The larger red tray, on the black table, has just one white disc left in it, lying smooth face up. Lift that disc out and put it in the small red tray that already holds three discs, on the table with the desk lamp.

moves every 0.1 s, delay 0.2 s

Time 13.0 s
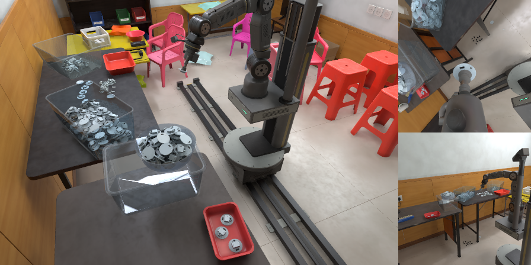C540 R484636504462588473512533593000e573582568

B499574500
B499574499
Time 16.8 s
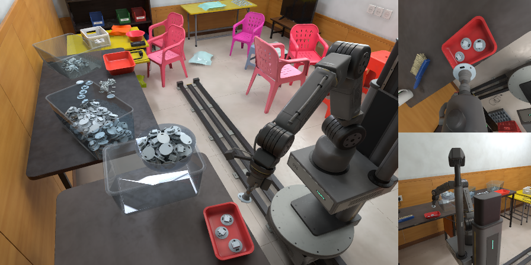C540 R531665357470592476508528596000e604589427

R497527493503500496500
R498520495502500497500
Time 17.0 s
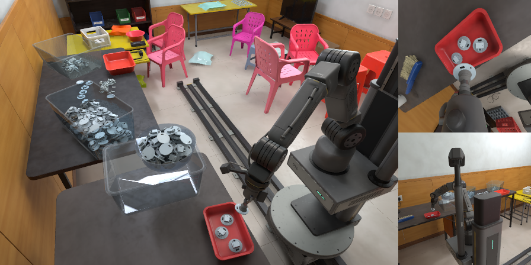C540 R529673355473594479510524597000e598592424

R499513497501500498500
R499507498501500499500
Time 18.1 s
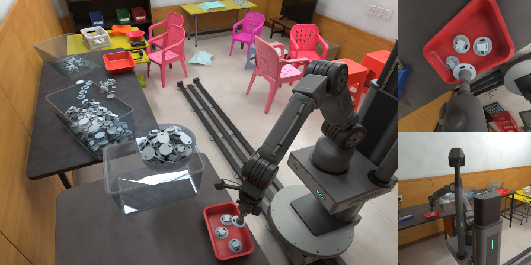C540 R528682352481597485511518598000e590599418

R497516496506500492500
R499516498504500495500
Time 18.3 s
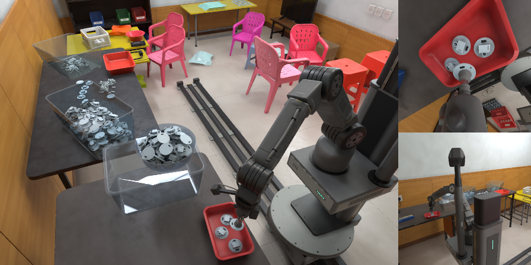C540 R526685351488599490512511599000e585604415

R499516499
R499512500
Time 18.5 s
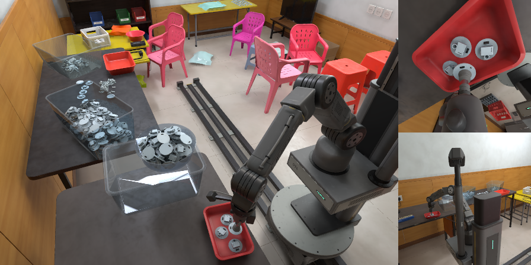C540 R526689350493600494513506599000e583607413

R500507500
R500503500
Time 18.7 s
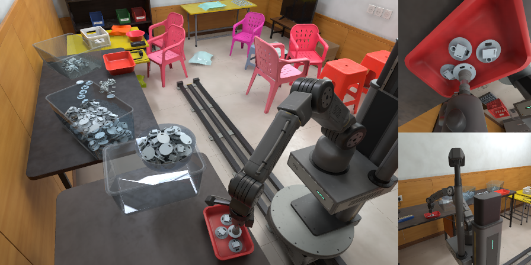C540 R526692350494600495513506599000e582608413

R500503500
hold
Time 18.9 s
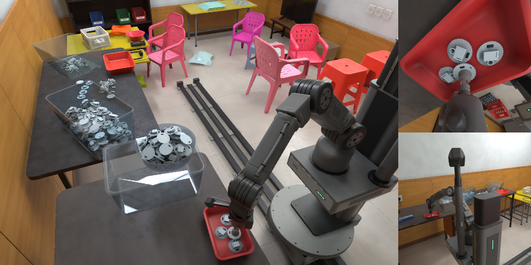C540 R526693350494600495513506599000e581608413

hold
R500503500501500500530
hold
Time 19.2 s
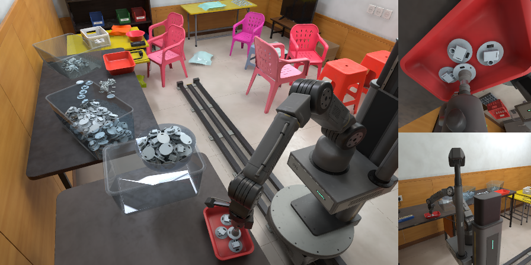C540 R526693350494600495513506599000e581608413

hold
hold
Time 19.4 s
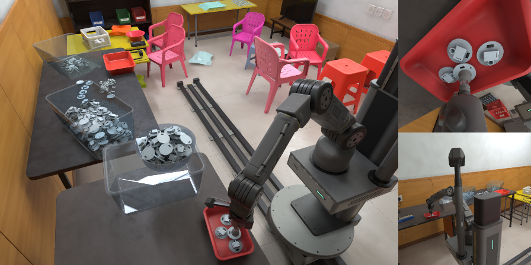C540 R526693350494600495513505599000e581608412

hold
hold
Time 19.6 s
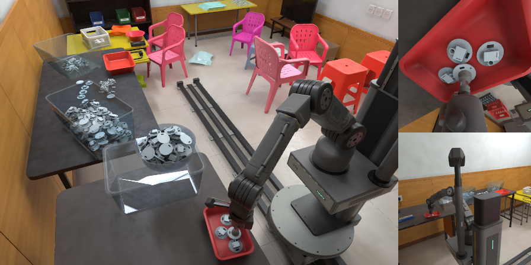C540 R526694350494600496513505599040e581609412

R500497500
R500490500
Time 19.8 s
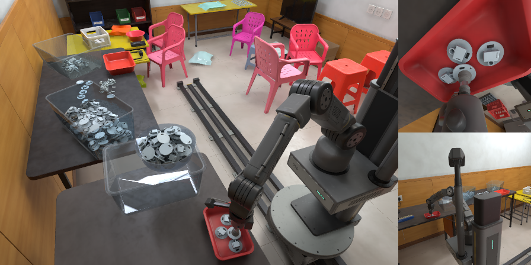C540 R526694350494600496513505599040e581609412

R502481501498500502500
R504471503495500505500
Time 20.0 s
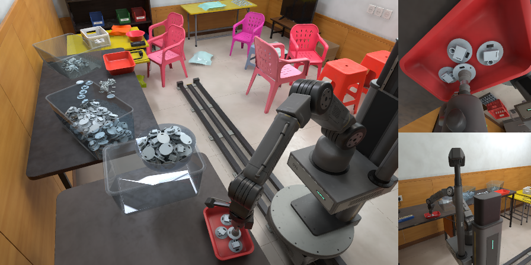C540 R526692350494600496513505599040e582608412

R507463506493500509500
R511459509491500511500
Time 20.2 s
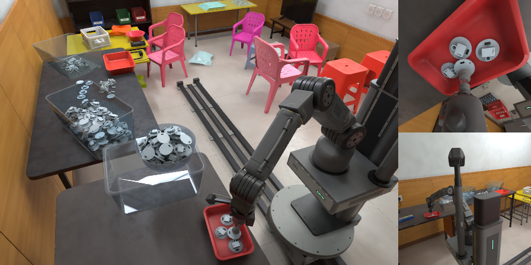C540 R527686351490599492512509599040e585604415

R514459510491500511500
R514463511492500511500
